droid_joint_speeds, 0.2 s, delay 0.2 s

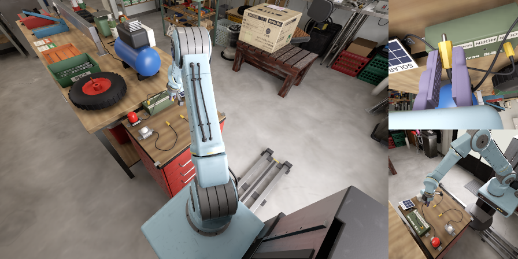R joints 33 46 5 95 15 27 -53, 608 -264 871, 35 4 -94, 3 100 6, 13. Torso joints 513. Camera -5 133 1494, 45 -42 -79, -68 -73 0

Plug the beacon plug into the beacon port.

[0.76, 0.48, 1.17, -0.11, 0.18, -1.04, -0.33, 1.00, 0.002]
